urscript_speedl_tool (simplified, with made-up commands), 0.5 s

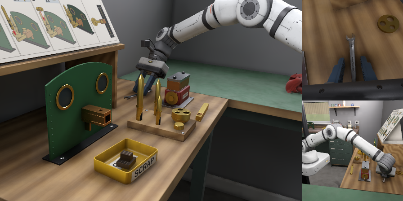R -21 296 956, -40 78 -47, -76 0 65, 33. Camera 1132, 2 33 94, 100 -6 0

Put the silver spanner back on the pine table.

speedl(in_tool([0.046, -0.013, -0.060, 0.00, 0.00, 0.00]), a=5)
rq_move(172)
